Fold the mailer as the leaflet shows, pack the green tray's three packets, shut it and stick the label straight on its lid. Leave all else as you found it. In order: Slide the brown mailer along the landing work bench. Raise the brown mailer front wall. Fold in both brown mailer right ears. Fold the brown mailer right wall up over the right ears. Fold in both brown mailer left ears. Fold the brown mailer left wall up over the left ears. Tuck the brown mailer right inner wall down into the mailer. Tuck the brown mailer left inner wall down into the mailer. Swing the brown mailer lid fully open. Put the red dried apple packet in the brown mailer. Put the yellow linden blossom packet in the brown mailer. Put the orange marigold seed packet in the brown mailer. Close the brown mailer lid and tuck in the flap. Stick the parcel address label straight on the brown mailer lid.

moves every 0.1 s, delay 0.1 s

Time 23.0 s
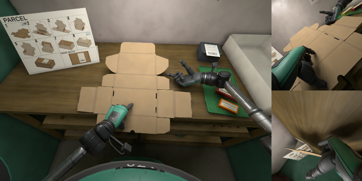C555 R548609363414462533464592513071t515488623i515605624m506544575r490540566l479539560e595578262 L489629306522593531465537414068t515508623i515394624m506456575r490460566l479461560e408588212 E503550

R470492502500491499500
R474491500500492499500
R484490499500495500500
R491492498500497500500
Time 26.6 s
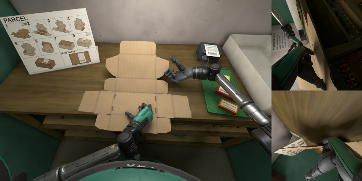C555 R536604363410463522464593509071t515488623i515604624m506544575r490540566l479539560e592577267 L503630315470556578406499465073t512513623i511394623m506456575r490460566l479461560e416596238 E503550

Ri500493502 Lt508498501i512503502
Ri500491503 Lt508498501i513503502
Ri500489503 Lt508498501i513504502
Ri500488503 Lt509498501i514505502
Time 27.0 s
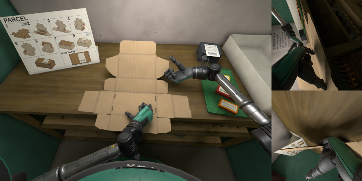C555 R536604363410463522464593509071t515488623i515604624m506544575r490540566l479539560e592577267 L503630315471556578406499465073t513513623i512394623m506456575r490460566l479461560e416596238 E503550

Li514506503
Ri500490502 Li513508503
R499500496500501501500 Lt508497501i513510504
R499501490503502501500 Li513511504
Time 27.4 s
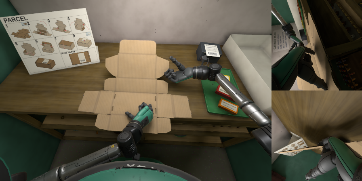C555 R536604363410463522464593509069t515488623i515600625m506544574r490540566l479539560e592577267 L503630315471555578406500465073t515513623i514394623m506456575r490460566l479461560e416596238 E503550

R500501482514500498500 Li512513504
R501499477526497494500 Lt508496501i512514504
R501498475533494491500i498496501 Lt508495502i512514504
R501497475536493490500i498497500e508505480 Lt509495502
